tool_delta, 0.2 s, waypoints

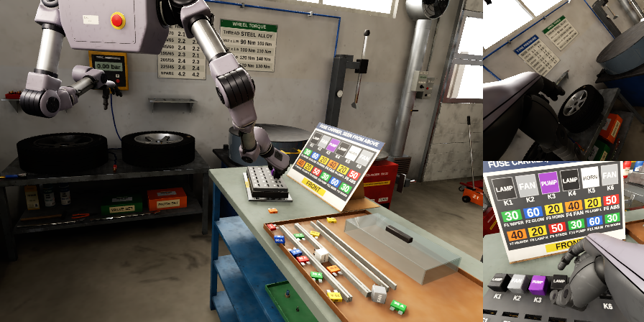R 175 411 1246, 0 79 62, 99 9 -12, 21, tips 15 21 125, 23 72 125, 5 43 73, -11 40 65, -27 38 58. L -624 198 1538, 0 88 48, -24 46 -85, 96, tips 15 12 123, 26 -105 124, 5 -106 125, -16 -106 122, -40 -102 103. Base. Camera 508, 2 29 96, 100 -5 0

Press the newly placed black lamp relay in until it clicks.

R502487495500500500499t500500500i500500500m500500501r500500501l500500501 L500500500 B500500500
